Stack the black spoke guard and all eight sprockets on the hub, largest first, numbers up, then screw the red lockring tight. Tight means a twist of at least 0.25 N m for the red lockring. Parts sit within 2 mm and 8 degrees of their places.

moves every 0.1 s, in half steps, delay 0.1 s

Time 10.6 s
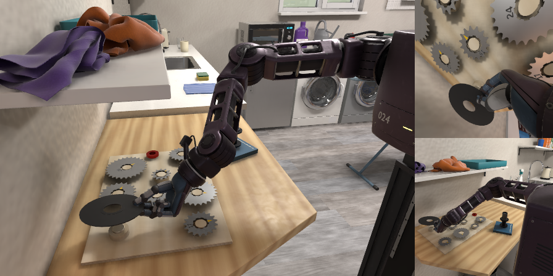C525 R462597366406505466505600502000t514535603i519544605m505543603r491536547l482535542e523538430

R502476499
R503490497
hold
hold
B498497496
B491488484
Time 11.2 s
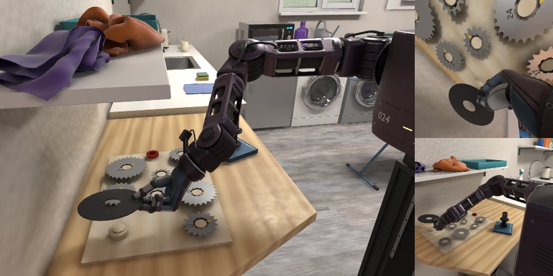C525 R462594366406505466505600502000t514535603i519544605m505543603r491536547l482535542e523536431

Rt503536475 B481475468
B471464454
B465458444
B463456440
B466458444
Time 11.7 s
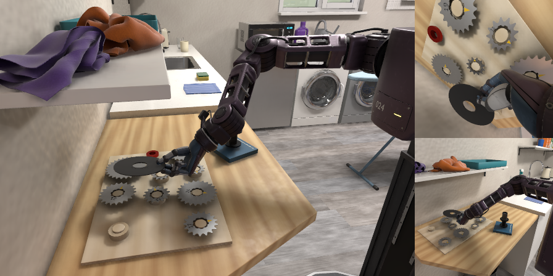C525 R472594413402505482505600501000t513535603i519544605m505543603r491536547l482535542e544536467

B472464453
B481475467
B491489484
hold
hold
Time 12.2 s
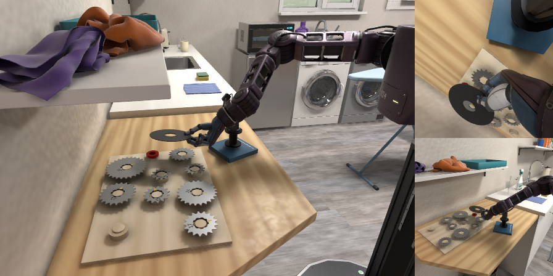C525 R483594440400505492505600501000t513535603i519544605m505543603r491536547l482535542e558536486

hold
hold
hold
hold
hold
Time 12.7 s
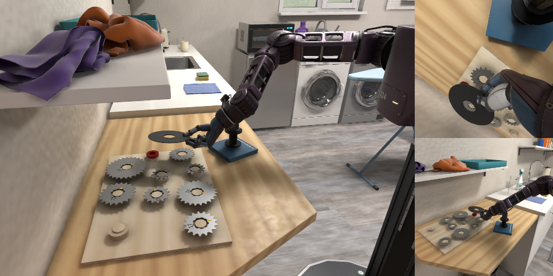C525 R482594440400505492505600501000t513535603i519544605m505543603r491536547l482535542e558536486

R515480506503490500500t503536475m499487492
R532458520504478499500
R549432535506466501500
R557420541508460501500e558442595
R562414544510454500500e573446601
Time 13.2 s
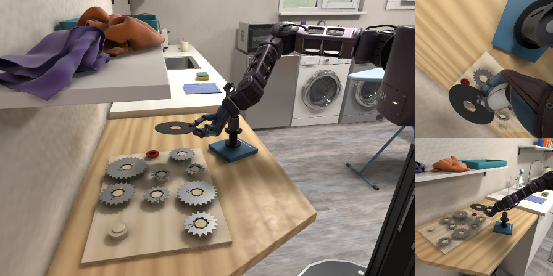C525 R490583445404506473504600506000t513535603i519544604m505543603r491536547l482535542e565526500

R565416545510452500500e582446593
R575438550508452501500e592458590
R586464554508452504500e601482588
R594486560508452504500e608500584
R592504562508452504500e605514571
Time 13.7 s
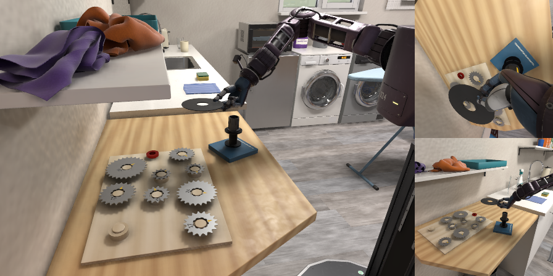C525 R510570457422509438499599515000t513535603i519544604m505543603r491536547l482535542e588519522

R579532552508452504500e587538555
R564556540508452506500e567558541
R543560527507462505500e540554524
R527546517504474505500
R514524507
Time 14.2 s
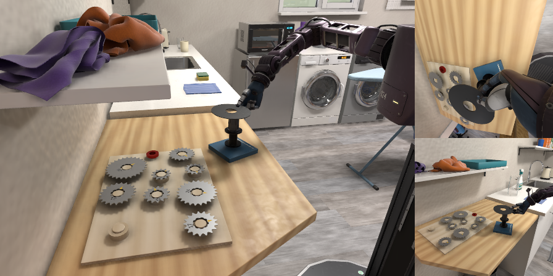C525 R524581467447510416490598518000t513535603i519544604m505543603r491536547l482535542e603529532

R506510501501494502500
hold
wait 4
R502500496
hold
Rt502536475m499487493
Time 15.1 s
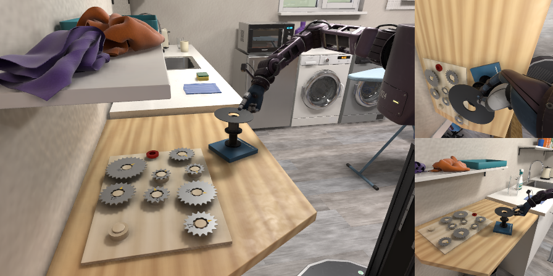C525 R525583467449510415489598518000t513535603i519544604m505543603r491536547l482535542e603530532

hold
hold
R501504504496500493500
R502510509494500489500
R502512509494500489500
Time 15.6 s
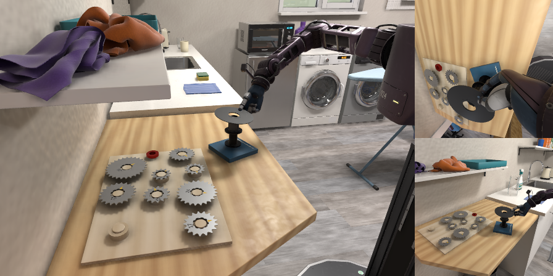C525 R525583468449511415492598517000t512536603i519544604m505544604r491536547l482535542e603531532

R501512504
R502516499
R500520497
R500526497
R500528497
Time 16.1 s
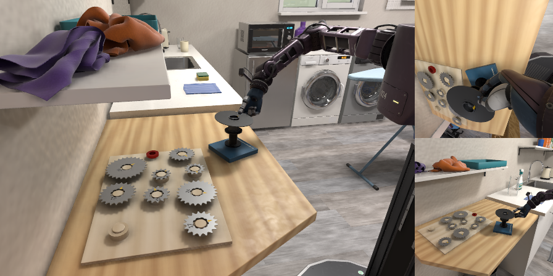C525 R525588469450511414495599515000t511536603i519544604m505544604r491536547l482535542e603533532

R502530496
R500528497
R500520497
R500514497
hold
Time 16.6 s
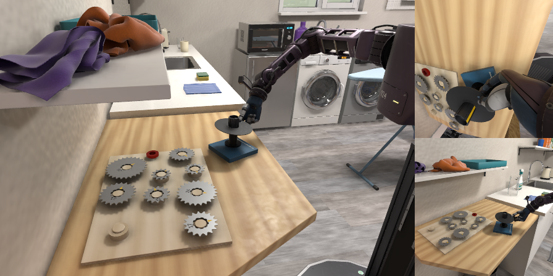C525 R525594469450511414495599515000t511536603i519544604m505544604r491536547l482535542e601536531

hold
Rt504535476m499485492
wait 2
Rt501520490i499491496m499492496
Rt499500500i500499500m499500500
Rt500498500i500502500m500502500
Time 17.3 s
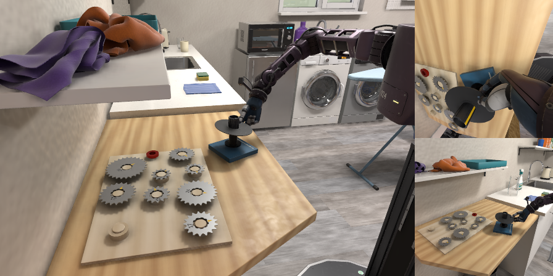C525 R525595469450511414495599515000t512535604i519544604m505544604r491536547l482535542e601536531

Rt500497500i500504500m501504500
Rt500494500i500508500m501507500r500500501l500500501
Rt501493500i500509500r500498505l501498504
Ri500505501r500499504l500499503
Rt501498501i500501501r501498504l501498505
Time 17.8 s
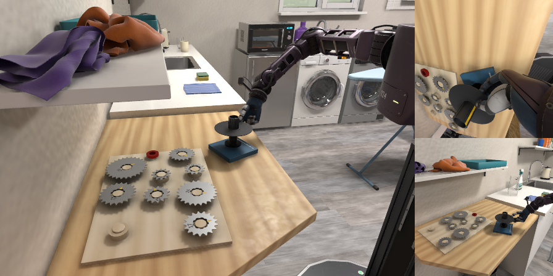C525 R525595469450511414495599515012t512527604i519553604m505551605r491534550l482534545e601536531

R508500506r500500504
R515502521r500500504l501499503
R521502532i501500500m500501501
R522502533l500500501
R518502524
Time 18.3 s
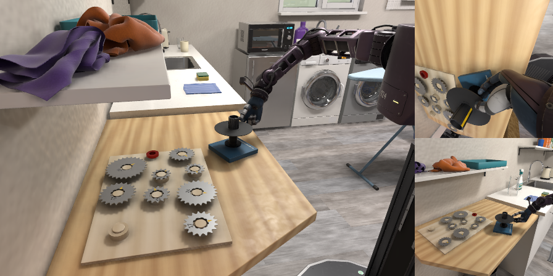C525 R527595472450511414495599515014t512526605i520553605m505552605r492534555l482532549e605537532

R509502511
hold
hold
R502498499
R500498503
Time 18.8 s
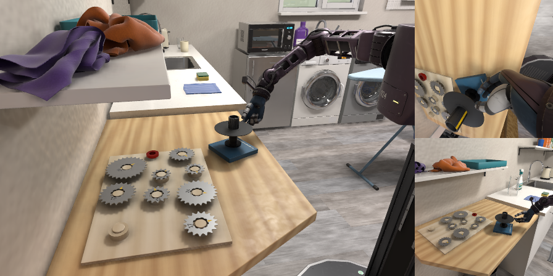C525 R529596476450511414495599515014t512526605i520553605m505553606r492534555l482533550e608537533

R497498521
R493500545
R489500571
R485498582
R488498570
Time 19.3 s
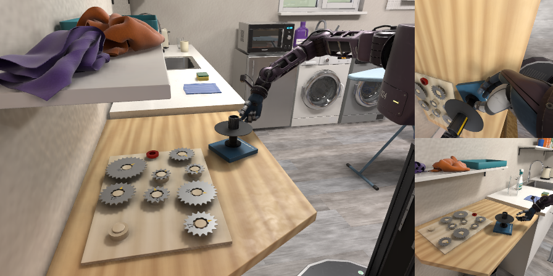C525 R528595487450511414495599515014t512526605i520553605m505553606r492534555l482533550e611539534

R490498547
R495500522
hold
R502500499
hold
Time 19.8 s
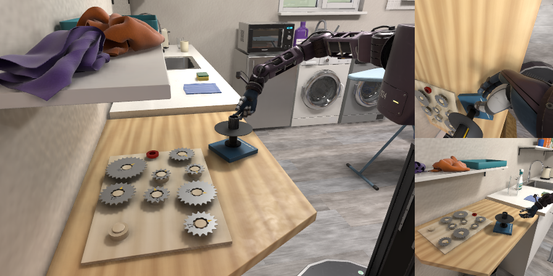C525 R526595496450511414495599515014t513526605i520553605m505553606r492534555l482533550e611539534

hold
B502500503
B507498514
B515496529
R496502498499500498500 B523494544
B529493556
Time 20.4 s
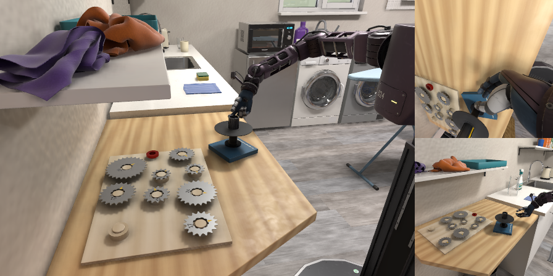C525 R516595489456510411494599514014t513526605i520553605m505553606r492534555l482533550e597539533

B534492566
B538491572
R499498496 B540491576
B539491576
B537492572
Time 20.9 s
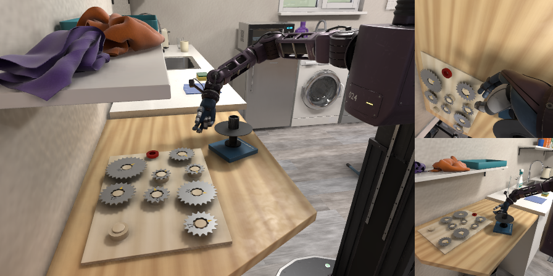C525 R482596458480510403491599512014t513526605i520553605m505553606r492534555l482533550e551539522

B533492564
B528494553
B521495541
B513497526
hold
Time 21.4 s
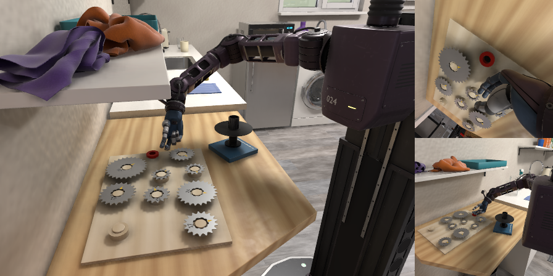C525 R465596432497510401489599511014t513526605i520553605m505553606r492534555l482533550e522539508

hold
hold
hold
hold
R479498507513500497500
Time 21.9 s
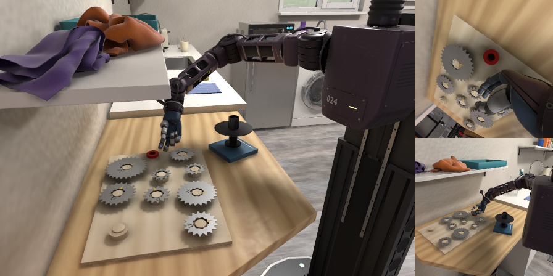C525 R465595432497510401489599511014t513526605i520553605m505553606r492534555l482533550e521539507

R457496514529502494500
R434494523545504492500
R421498526554506490500
R418514526558508489500
R427530521557508487500
